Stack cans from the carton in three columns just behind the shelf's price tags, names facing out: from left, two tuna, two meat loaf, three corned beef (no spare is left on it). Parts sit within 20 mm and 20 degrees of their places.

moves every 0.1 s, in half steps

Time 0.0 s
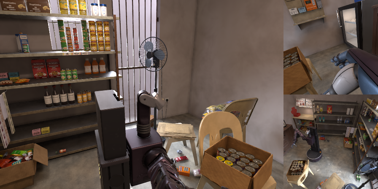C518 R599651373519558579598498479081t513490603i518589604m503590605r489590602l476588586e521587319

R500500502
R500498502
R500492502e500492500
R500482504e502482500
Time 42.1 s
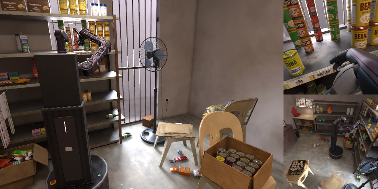C518 R342505690426565515520500598071t512496604i519584605m505575604r492533555l482533550e425510639

Ri495504499m501469461
Rt500497499
hold
Rm500499496
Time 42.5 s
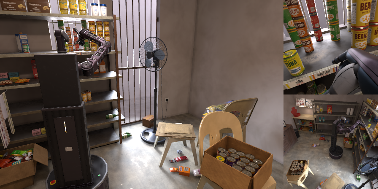C518 R341505690426565515520500598060t513490603i513588604m505537565r492533555l482533550e425510639

hold
R501498492t500509501i500490501
R510498475i500488501
R515498465t500508501i500489500e527492482
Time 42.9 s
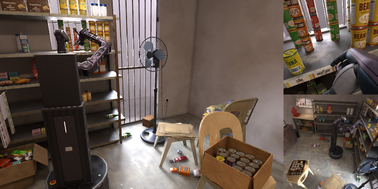C518 R342505688426565515520500598047t513497604i513577606m505537563r492533555l482533550e426510638

Rt500506500
Rt500506500
R496500496t500507501i500494501m500500499l500500499
Rt500502500i499500500l500501500
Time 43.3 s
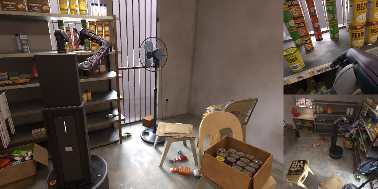C518 R343505686426565515520500598037t513504605i513572606m505537562r492533555l482533550e428509636

R498500498i500501500
B499498498
B498493494
Rl500499500 B497487489
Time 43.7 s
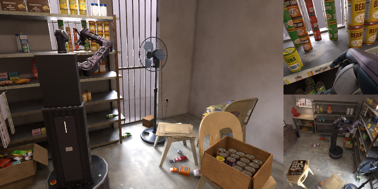C518 R346505686426566516521500598039t513504604i513574605m505537562r492533555l482533550e430509636

B495482484
B493476479
B491470474
B489465469
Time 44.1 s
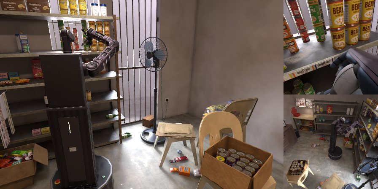C518 R366505685427566521527500596039t513504604i513574605m505537562r492533555l482532550e444509631

B488461464
B486455460
B485451456
B483447453
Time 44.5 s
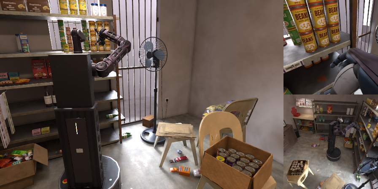C518 R400505682430566529538500592039t513504604i513574605m505537562r492533555l482532550e471509619

B482444450
B480440446
B480437444
B479434441
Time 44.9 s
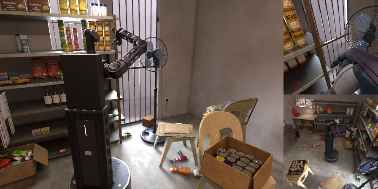C518 R445505670435565539552500586039t513504604i513574605m505537562r492533555l482532550e504509598

B478434441
B477432439
B477432439
B477432439
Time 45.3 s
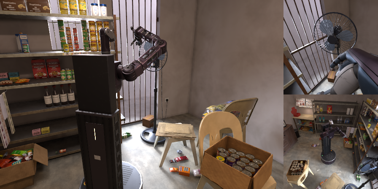C518 R488505652442565549564500577039t513504604i513574605m505537562r492533555l482532550e538509568

B477432439
B477431438
B478432439
B479435441
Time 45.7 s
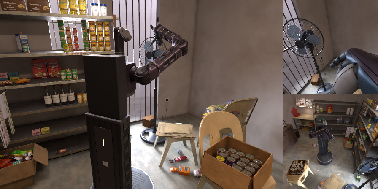C518 R537505619453565559578500563039t513504604i513574605m505537562r492533555l482532550e567509532

B480437444
B480440446
B481443449
B482445451
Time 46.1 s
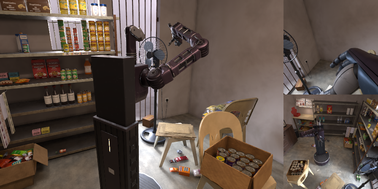C518 R570505589462566565587500550039t513504604i513574605m505537562r492533555l482532550e587509497

B484449455
B486454459
B488459463
B489464467
